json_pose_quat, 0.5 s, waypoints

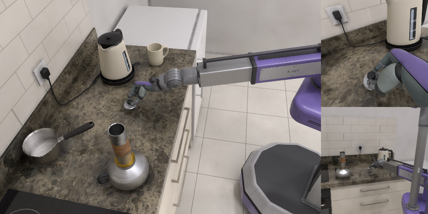R 744 518 48, 25 73 -64, 95 -32 0, 1, tips 15 33 122, 15 64 122, 7 33 79, -9 30 72, -16 30 62. Base. Camera 59 1138 946, 44 -53 -72, -81 -58 -7
{"arm": {"position": [0.744, 0.518, 0.048], "rotation": [0.248, -0.735, -0.528, -0.345], "gripper": 0.001, "thumb": [0.015, 0.033, 0.122], "index": [0.015, 0.064, 0.122], "middle": [0.007, 0.033, 0.079], "ring": [-0.009, 0.030, 0.072], "little": [-0.016, 0.030, 0.062]}, "base": [0.000, 0.000, 0.000]}

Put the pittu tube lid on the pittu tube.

{"arm": {"position": [0.691, 0.579, 0.133], "rotation": [0.257, -0.718, -0.552, -0.338], "gripper": 0.000, "thumb": [0.016, 0.044, 0.118], "index": [0.016, 0.054, 0.121], "middle": [0.007, 0.032, 0.072], "ring": [-0.009, 0.028, 0.065], "little": [-0.016, 0.030, 0.058]}}
